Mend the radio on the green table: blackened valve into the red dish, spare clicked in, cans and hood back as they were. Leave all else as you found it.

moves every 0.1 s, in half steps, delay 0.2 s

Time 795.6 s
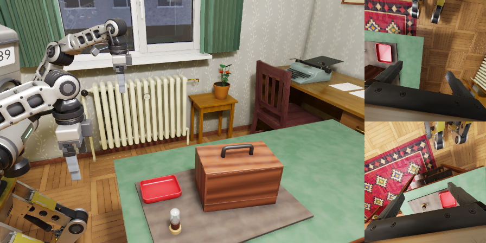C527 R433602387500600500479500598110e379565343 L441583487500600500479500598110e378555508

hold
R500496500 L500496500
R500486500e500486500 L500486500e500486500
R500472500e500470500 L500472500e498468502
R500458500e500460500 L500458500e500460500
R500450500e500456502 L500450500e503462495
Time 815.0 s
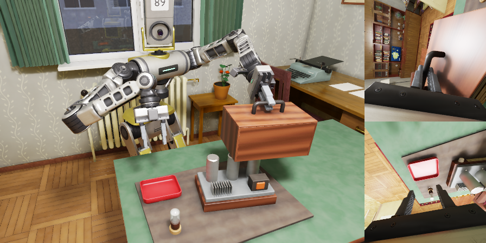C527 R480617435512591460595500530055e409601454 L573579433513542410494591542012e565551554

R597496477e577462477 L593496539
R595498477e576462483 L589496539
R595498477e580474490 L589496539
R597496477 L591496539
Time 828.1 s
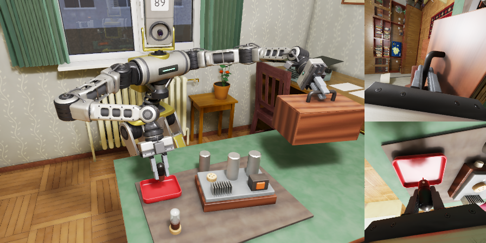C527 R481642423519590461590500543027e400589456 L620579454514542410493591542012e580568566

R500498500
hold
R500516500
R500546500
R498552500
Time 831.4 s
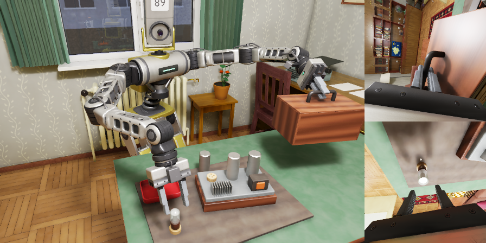C527 R496635382521591463587500549050e429590449 L620579454514542410493591542012e580568566

R500572500500496500500
R498556500
R498534502
R500516500
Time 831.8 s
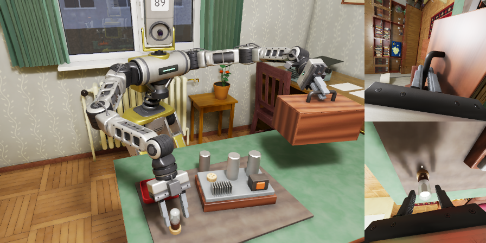C527 R496649382522591464586500551050e430596449 L620579454514542410493591542012e580568566

hold
hold
R498498500498500500460
R498498500498500500460
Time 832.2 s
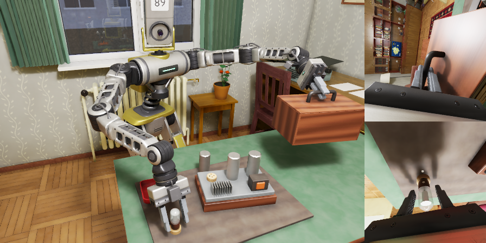C527 R496651382522591464586500551050e430596450 L620579454514542410493591542012e580568566

R498500500500500500471
hold
R500496500
R500484502
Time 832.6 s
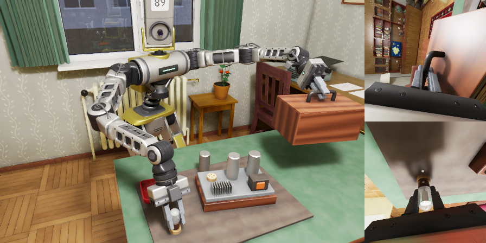C527 R496651382522590463586500551027e430596450 L620579454514542410493591542012e580568566

R500472500
R498468500
R501468506
R517456523500504500500
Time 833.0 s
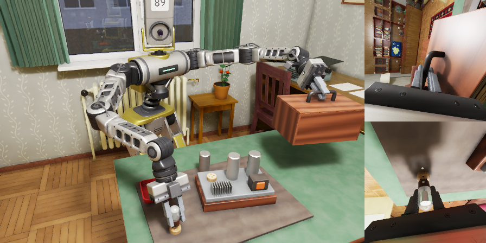C527 R496647382522591463586500551027e429595449 L620579454514542410493591542012e580568566

R533446544500506500500
R545448564500510500500
R552454577500512500500
R557456580500512500500
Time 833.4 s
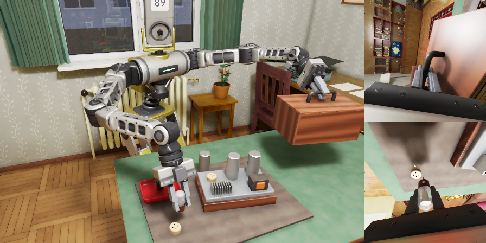C527 R502636391520590462588500547027e429591449 L620579454514542410493591542012e580568566

R559458582502512500500
R559460582502514500500
R559464582500514500500
R556486579500514500500
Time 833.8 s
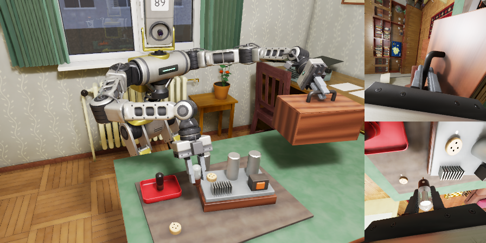C527 R515627409516591461592500538027e437588449 L620579454514542410493591542012e580568566

R549510570500512500500
R532534547
R517546523
R506540509
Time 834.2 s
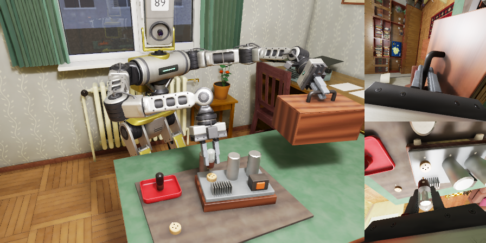C527 R525628423513590459595500530027e447588450 L620579454514542410493591542012e580568566

R500524502
R498508500
R498502500
hold
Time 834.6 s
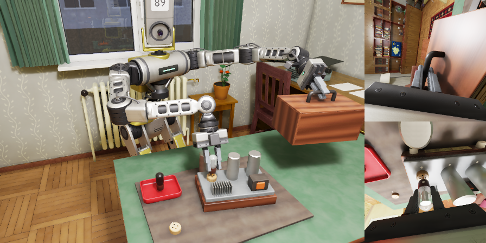C527 R526635424513590459595500531027e447591450 L620579454514542410493591542012e580568566

hold
R498502498
R498504498
R498506498498502500500
R500508500
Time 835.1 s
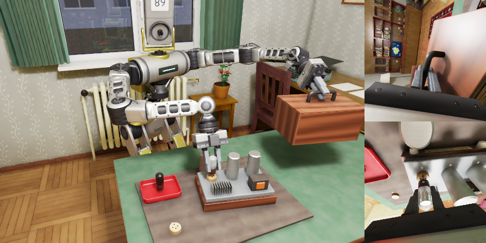C527 R526635424513591460595500531027e447591450 L620579454514542410493591542012e580568566

R500512502500500500500
R500514500
R498510500
hold
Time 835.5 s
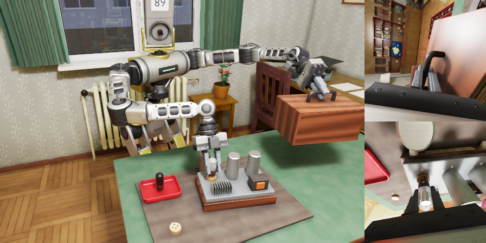C527 R526638424513590459595500530027e447593451 L620579454514542410493591542012e580568566

hold
R500514500
R500528500
R498534500
R498538500
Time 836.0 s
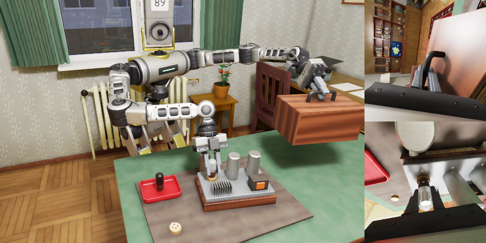C527 R526638424513590459595500530027e447593451 L620579454514542410493591541012e580568566

R498524500
R498510500
R498502500
R498498500
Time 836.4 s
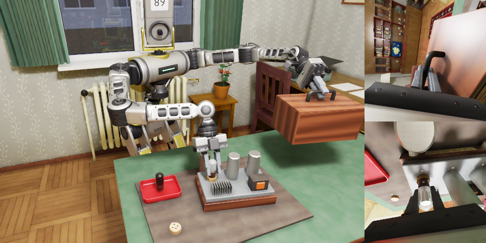C527 R526639424513590458595500530027e447593451 L620579454514542410493591542012e580568566

R498496500
hold
hold
R498496500502500502528
hold
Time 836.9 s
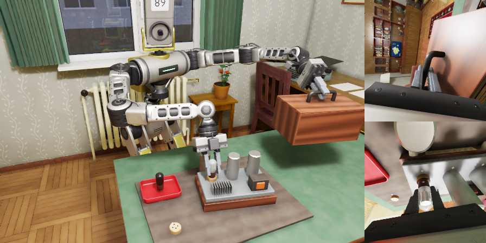C527 R526639424513590458595500530027e447593451 L620579454514542410493591542012e580568566

hold
R500500502
R500488502
R500466500
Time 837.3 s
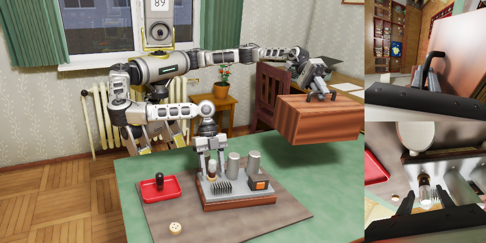C527 R526638424512590459595500530055e447592451 L620579454514542410493591542012e580568566

R500444500
R498426502
R498434511
R495464527
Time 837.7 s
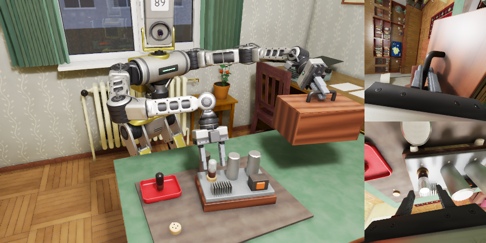C527 R526627424512591459595500530055e448587450 L620579454514542410493591542012e580568566

R493498546
R490520563
R488534574
R487538576
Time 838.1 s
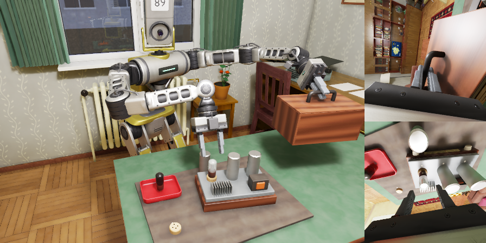C527 R524624434512590459595500530055e447587450 L620579454514542410493591542012e580568566

R489532565
R491524549502498500500
R496514531
R496506513
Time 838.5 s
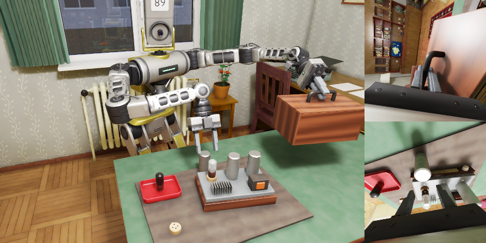C527 R522631448513591459595500531055e446591450 L620579454514542410493591542012e580568566

hold
hold
hold
R500530500
R500560500
